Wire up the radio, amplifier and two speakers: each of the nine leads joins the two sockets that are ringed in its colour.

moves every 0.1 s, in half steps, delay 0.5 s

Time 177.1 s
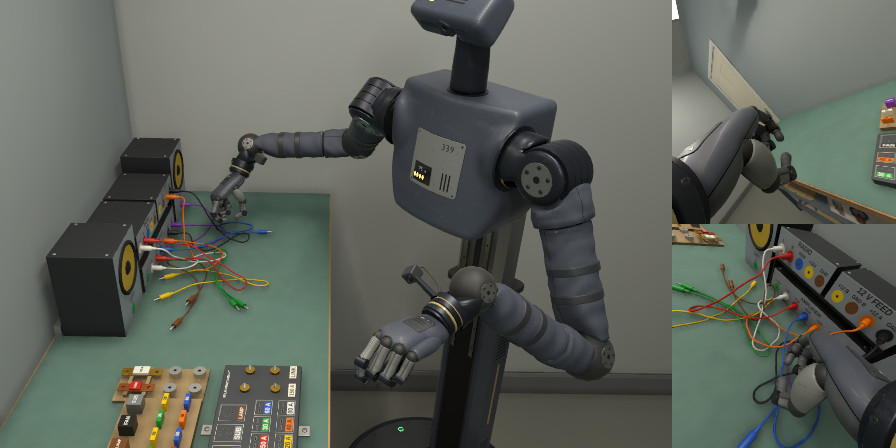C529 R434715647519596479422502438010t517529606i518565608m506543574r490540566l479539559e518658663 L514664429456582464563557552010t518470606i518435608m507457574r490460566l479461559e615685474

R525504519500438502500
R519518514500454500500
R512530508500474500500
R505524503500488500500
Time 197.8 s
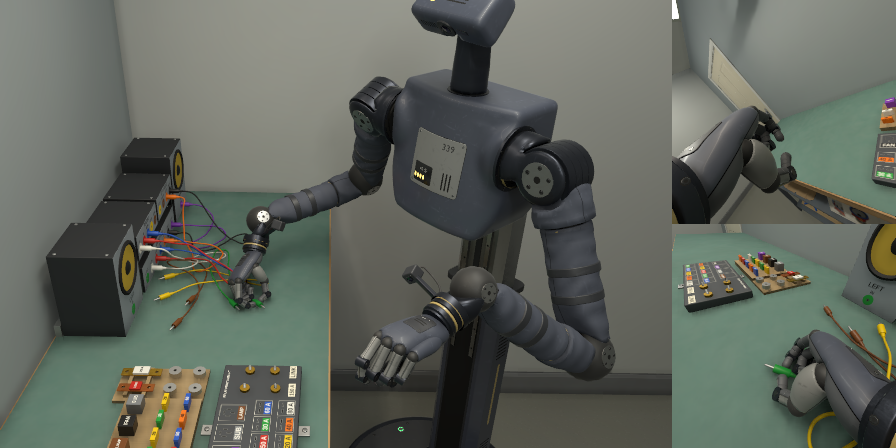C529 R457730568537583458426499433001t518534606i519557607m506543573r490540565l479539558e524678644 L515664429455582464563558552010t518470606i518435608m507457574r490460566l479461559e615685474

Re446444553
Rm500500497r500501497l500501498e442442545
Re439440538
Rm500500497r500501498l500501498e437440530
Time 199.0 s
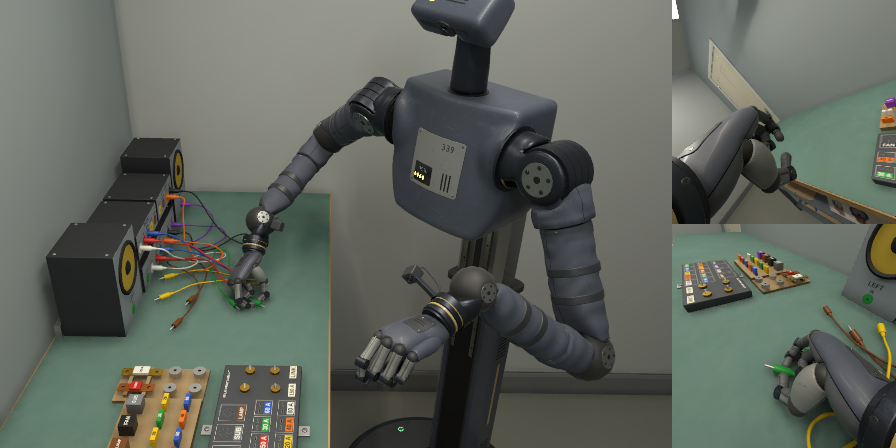C529 R457731568537583458425500433000t518535605i519557607m506544563r490541557l479541551e495650661 L515664429456582464563557552010t518470606i518435608m507457574r490460566l479461559e615684474

R504500501e481482496
R502478502
R500454500500504500500t501513493i502486492r500501500
R489448506498526500500t500509496i501490495r500501499
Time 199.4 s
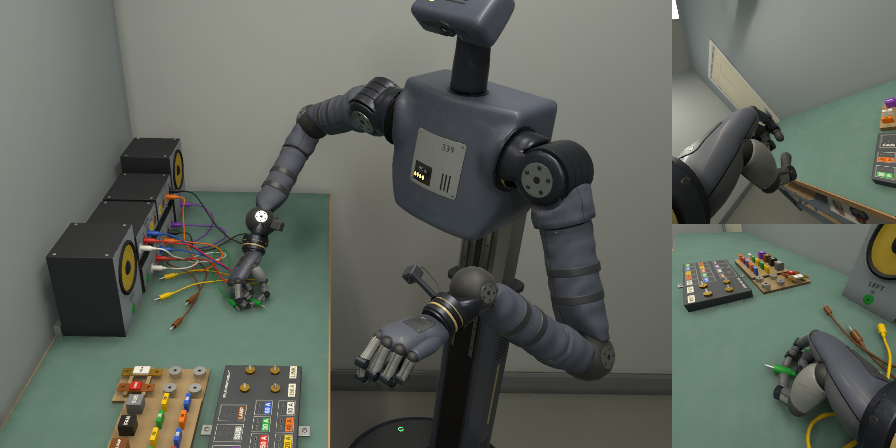C529 R457731569537583458426500433001t518535605i519557607m506545563r490542556l478542551e488644661 L515664429456582464563557552010t518470606i518435608m507457574r490460566l479461559e615685474

R478456513497548503500t501506497i501492496
R471474516497560505500t501507496
R467490517499566504500t501509495i502490494
R465498520499570504500t501511494i502488493e513520503
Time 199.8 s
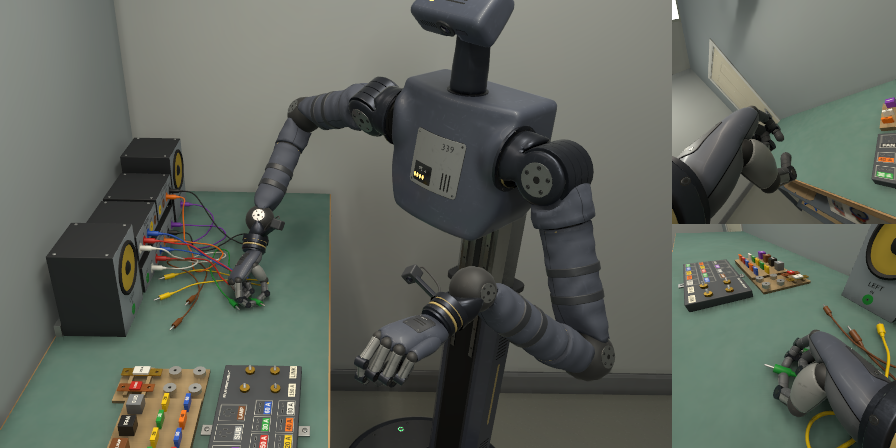C529 R457727569537583458425500433001t518535606i519557607m506545563r490542556l478542551e482635660 L514664429456582464563557552010t518470606i518435608m507457574r490460566l479461559e615685474

R464500522499570506500t502512494i503487492
R466500522501570506500t502514493i503486491
R465498520501570506500t502516491i502484489
R465498518501568506500i503485490e552596485
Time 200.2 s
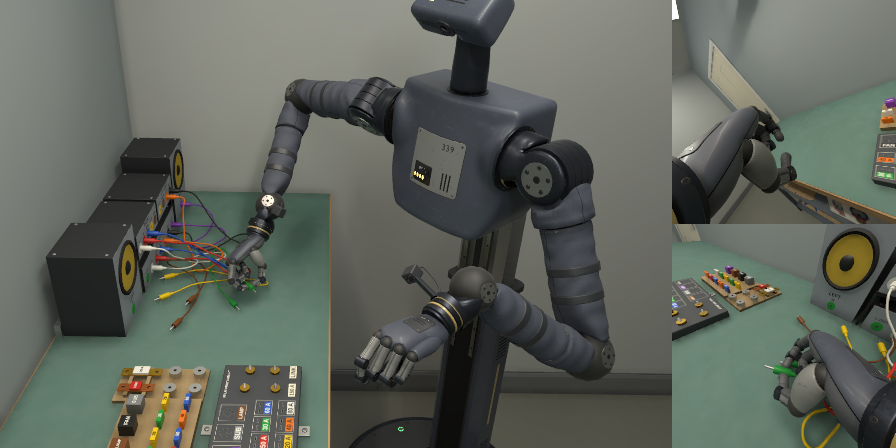C529 R452720571521583448409497459001t517535606i519557608m506545563r490543555l478542550e481628662 L515664429455582464563558552010t518470606i518435608m507457574r490460566l479461559e615685474

R465500518503568505500e559610471
R465500518505570505500
R465500518505570503500
R463498516503570503500
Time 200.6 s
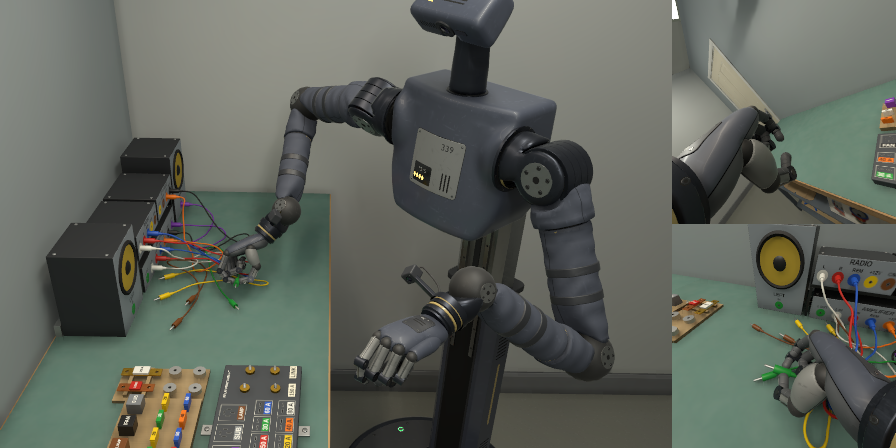C529 R442719576485583446402493517001t517535606i519556608m506545563r490543555l478542550e488640663 L514664429456582464563557552010t518470606i518435608m507457574r490460566l479461559e615685474

R463498516505570505500e521596406
R463498516507570503500e521592389
R461498517507570503500e521586371
R455500518507570503500e514572356
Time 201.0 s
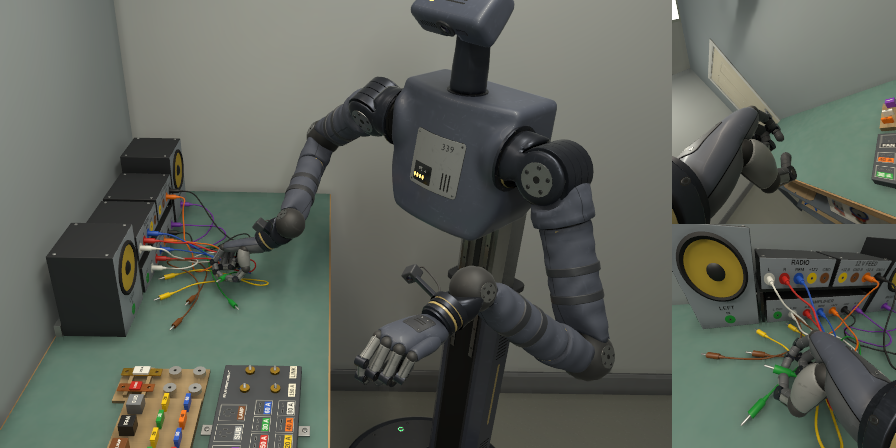C529 R433719580458583463423489563001t517535606i520556608m506545563r490543555l478542550e499663653 L515664429456582464563557552010t518470606i518435608m507457574r490460566l479461559e615685474

R446506516506564501500e496550349
R421520511504544501500t502517491i502483490e478526361
R401534507502520502500e460504390
R411534505502506500500e451488435
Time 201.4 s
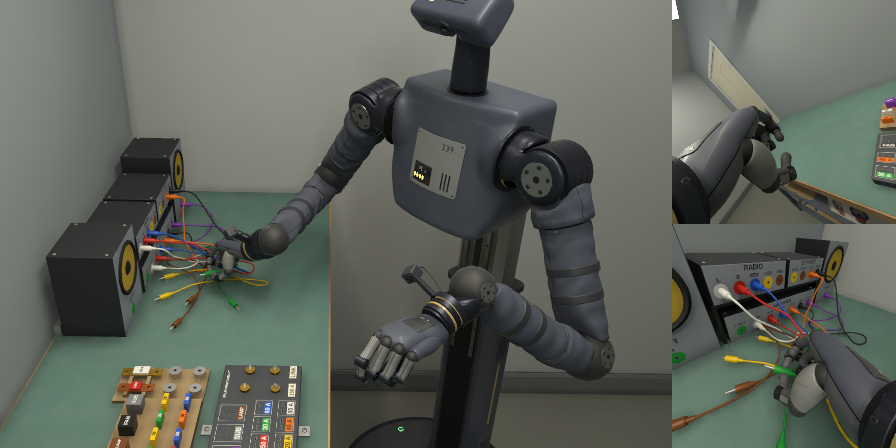C529 R425719585444583492465486593001t517535606i520556608m506545563r490543555l478542550e503683630 L514664429456582464563557552010t518470606i518435608m507457574r490460566l479461559e615685474

R434522506
R464510506
R489502504
R498498502t502514493i502486492
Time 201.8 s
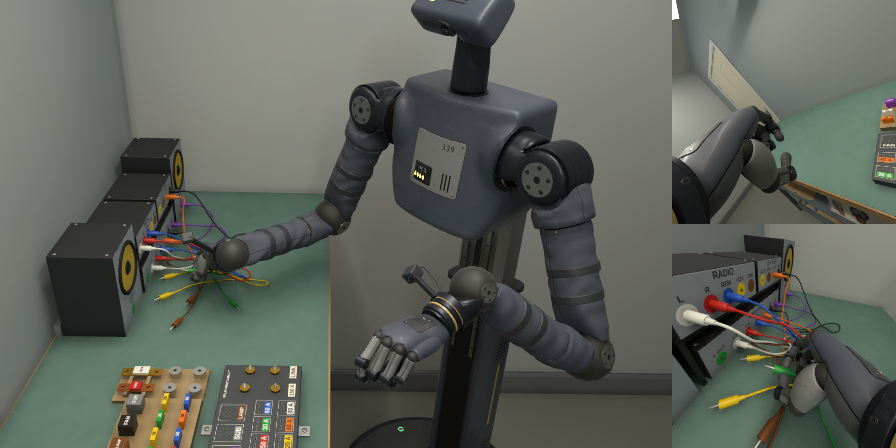C529 R413721588445582515502483599001t517535606i520556608m506545563r490543555l478542550e501690606 L515664429456582464563557552010t518470606i518435608m507457574r490460566l479461559e615685474

Rt501509496i501491495m500500499
hold
hold
R498500502m500500501
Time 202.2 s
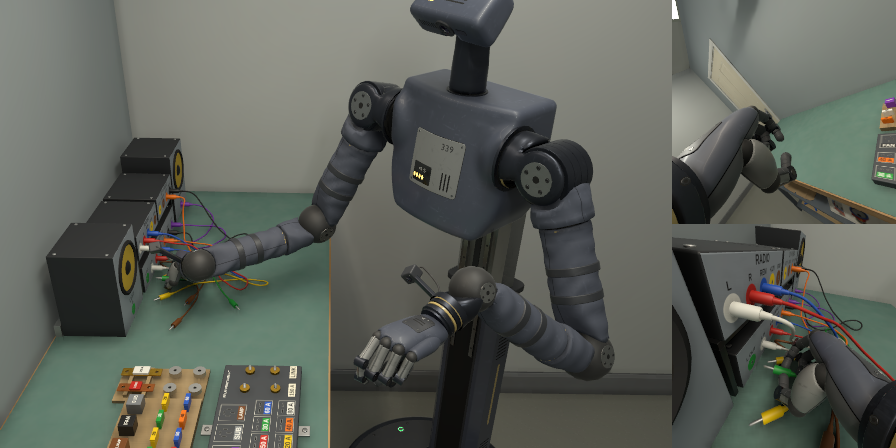C529 R399726589447583517505482598001t517535606i520556608m506545563r490543555l478542550e493687596 L514664429456582464563557552010t518470606i518435608m507457574r490460566l479461559e615685474

hold
R498500500
hold
hold
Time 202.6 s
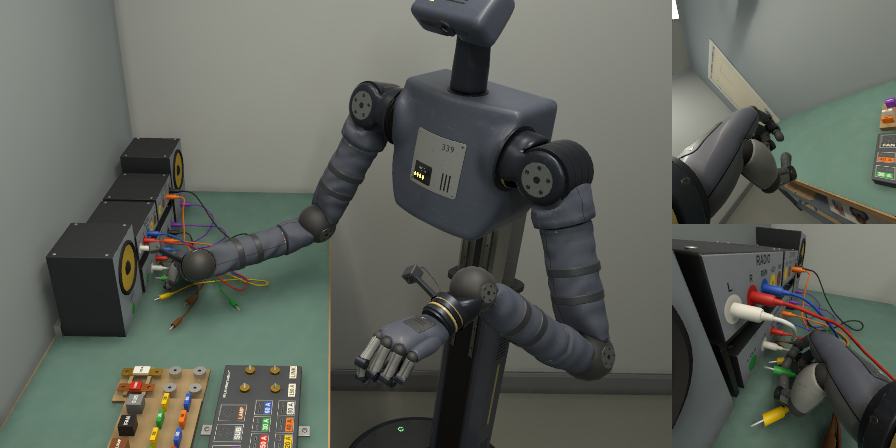C529 R399726589446582517504482598001t517534607i520556609m506545562r490543555l478542550e493687596 L514664429456582464563557552010t518470606i518435608m507457574r490460566l479461559e615685474

hold
R488500501500506498500
R475502499500512498500
R477502499500510498500
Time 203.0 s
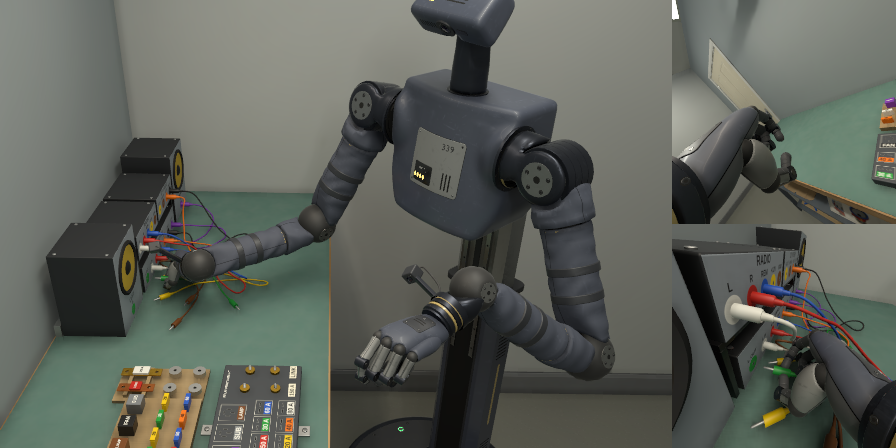C529 R398726589446582517504482598001t517534607i520556609m506545563r490543555l478542550e492687596 L515664429456582464563557552010t518470606i518435608m507457574r490460566l479461559e615685474

R485500499
R492498502
R494498501
R496500501
hold
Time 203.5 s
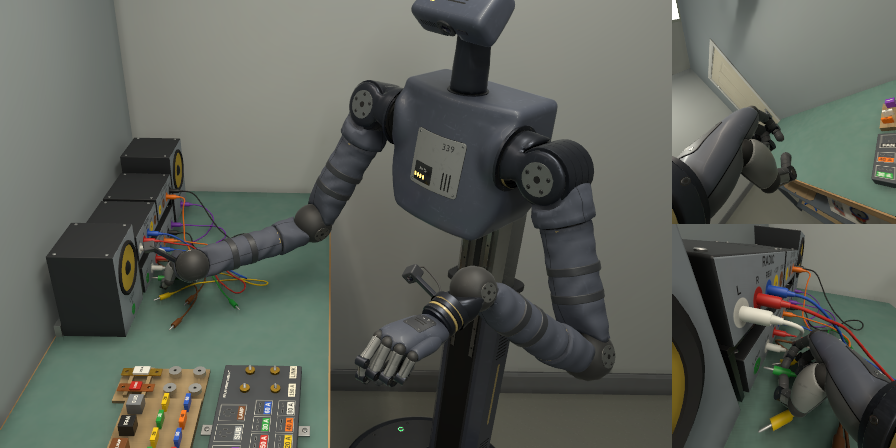C529 R395726589448583520510482598001t517534607i520556609m506545563r490543555l478542550e488685592 L515664429456582464563558552010t518470606i518435608m507457574r490460566l479461559e615685474

hold
hold
hold
hold
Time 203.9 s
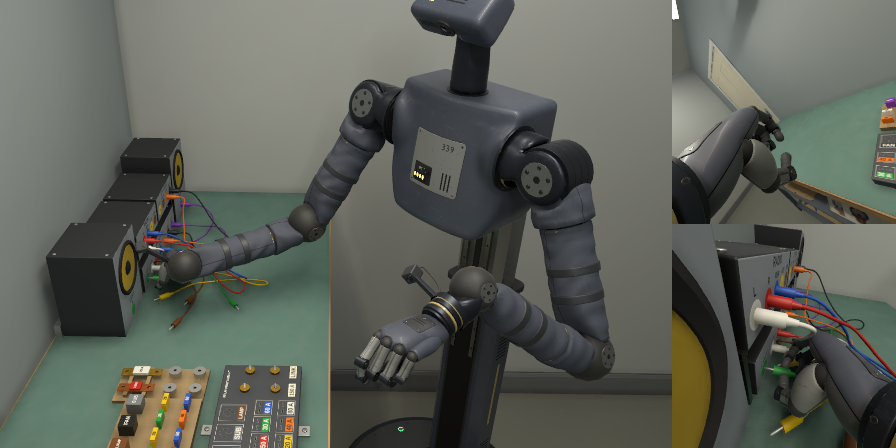C529 R394726589448583520510482598001t517534607i520556609m506545563r490543555l478542550e486684591 L515664429455582464563558552010t518470606i518435608m507457574r490460566l479461559e615685474

R500500498
hold
hold
Rt502511495i501489494r500500501
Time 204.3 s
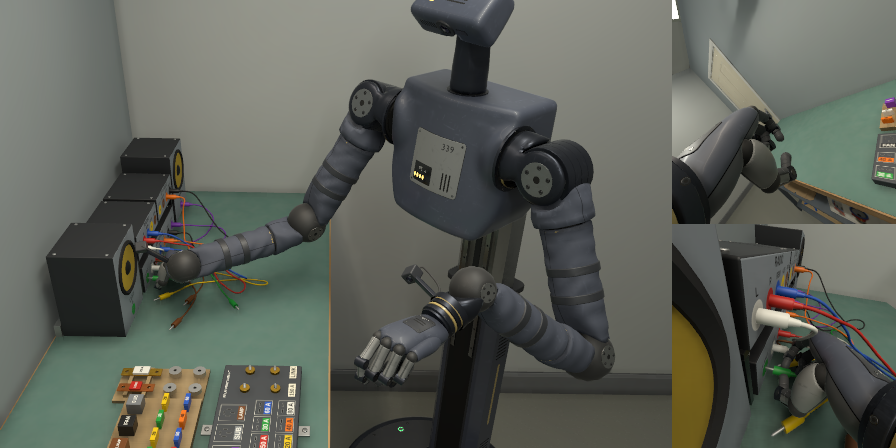C529 R393726589448583520510482598001t517534607i520556609m506545563r490543555l478542550e486684592 L514664429456582464563557552010t518470606i518435608m507457574r490460566l479461559e615685474

Rt502513494i501488493
Rt502514492i501486491
R500500498t502516491i500484489
Rt502512493i502488492r500500499
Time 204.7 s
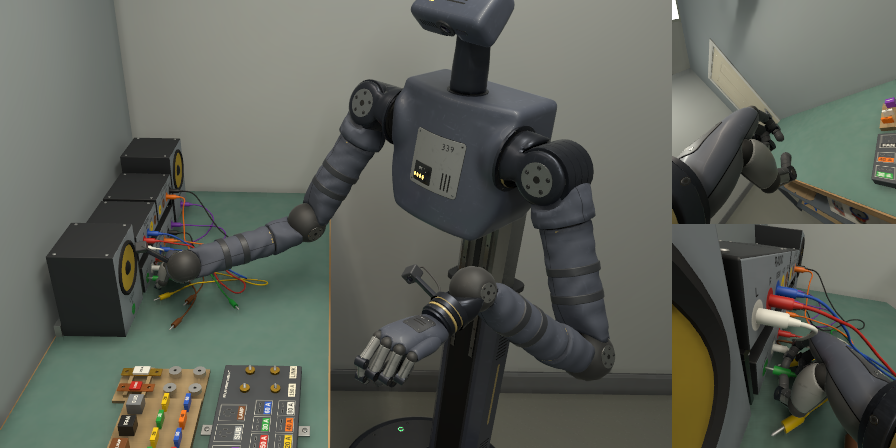C529 R393726589448583520510482598001t517534607i520556609m506545563r490543555l478542550e486684591 L514664429456582464563557552010t518470606i518435608m507457574r490460566l479461559e615685474

R500496500t502509496i502491495m500500499
R498496500
R496498501
R492498500
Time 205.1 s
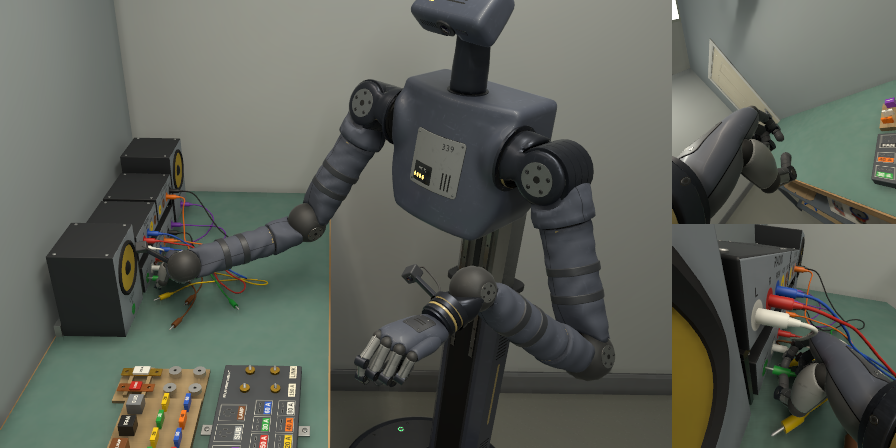C529 R393726589448583520510483598001t517535607i519556609m506545563r490543556l478542551e486684591 L514664429456582464563557552010t518470606i518435608m507457574r490460566l479461559e615685474

R489498498t502511494i501489493m500500501
R489498498t502513493i501487492
R489500498t502514492i499486490
R491500498t503516491i499484489
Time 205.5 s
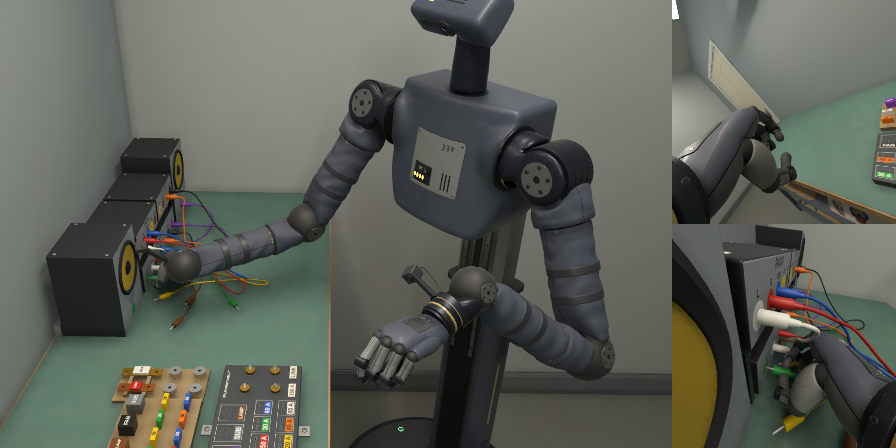C529 R393726589448583520510482598001t517534607i520556609m506545562r490543556l478542550e486684591 L515664429456582464563557552010t518470606i518435608m507457574r490460566l479461559e615685474

R494500499t504517490i502483488
R494500501t504518490i503482488
R494500501
hold
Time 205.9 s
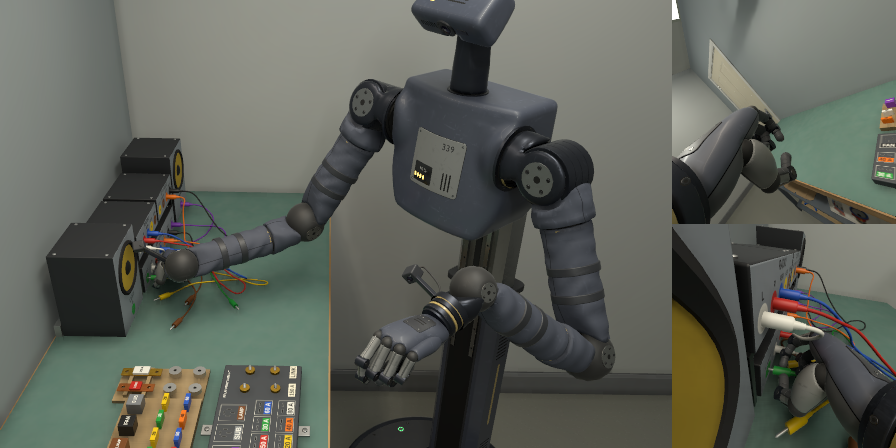C529 R392726589448583521511482598001t517535606i523557610m506545563r490543556l478542550e485683591 L515664429455582464563558552010t518470606i518435608m507457574r490460566l479461559e615685474

hold
R500500500
R504500499500498500500t504513493i503487491m500499502r500499502l500499501
R508502500500496500500t503504497i501498496m500498507r500498506l501499503
